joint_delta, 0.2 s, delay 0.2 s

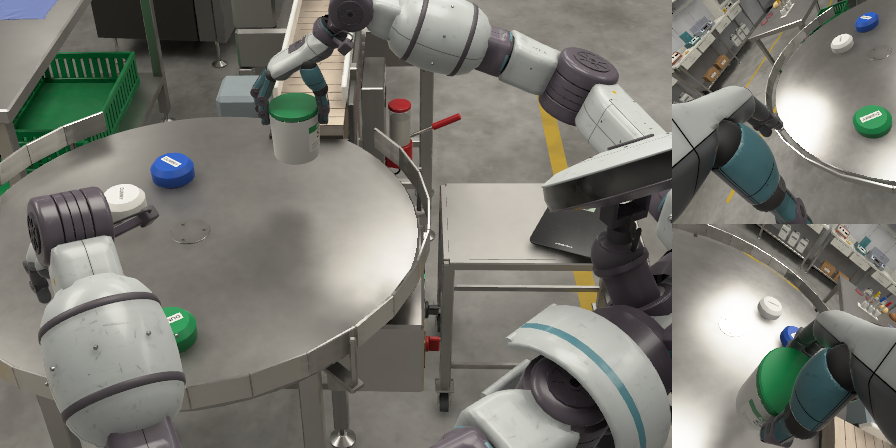R joints 132 26 -73 71 87 -74 3, 927 -31 1089, 0 0 -100, 74 67 0, 90, tips 22 4 154, 30 114 155, 5 115 155. L joints 140 86 -70 101 88 -88 15, 635 588 1153, 0 0 -100, -100 0 0, 119, tips 22 14 152, 30 -130 154, 6 -130 154. Torso joints 291. Camera -367 939 2021, 62 -51 -60, -66 -75 -4

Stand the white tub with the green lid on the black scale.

R501606511578516475511485t501511501i499491501m500497500 L501501500501500499500500
